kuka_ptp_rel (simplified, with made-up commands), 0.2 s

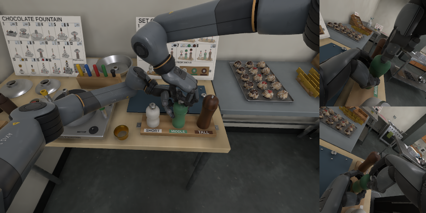R joints 113 37 -109 82 -68 105 -17, 490 -77 1019, 0 0 -100, -31 -95 0, 21, tips 16 26 124, 25 61 124, 6 66 125, -13 41 61. L joints 62 32 -76 58 -29 71 148, 493 -73 946, -82 -36 -45, -41 91 0, 39, tips 17 -19 123, 26 -75 125, 6 -73 124, -14 -43 56. Torso joints 641. Base. Head 0 49. Camera 129 0 1394, 66 0 -75, 0 -100 0

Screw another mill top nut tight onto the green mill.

R: PTP_REL {A1 2.34, A2 1.68, A3 0.22, A4 6.23, A5 -6.64, A6 -3.79, A7 -10.36}
R: GRIP(31.1)
R: SET_thumb({thumb_x 0.1, thumb_y -4.2, thumb_z 0.1})
R: SET_index({index_x 1.1, index_y 6.5, index_z 0.5})
R: SET_middle({middle_x 0.0, middle_y 4.1, middle_z 0.0})
R: SET_ring({ring_x 0.0, ring_y -0.5, ring_z 1.9})
L: PTP_REL {A1 0.03, A2 -0.09, A3 -0.03, A4 -0.15, A5 0.02, A6 0.05, A7 -0.01}
L: GRIP(24.5)
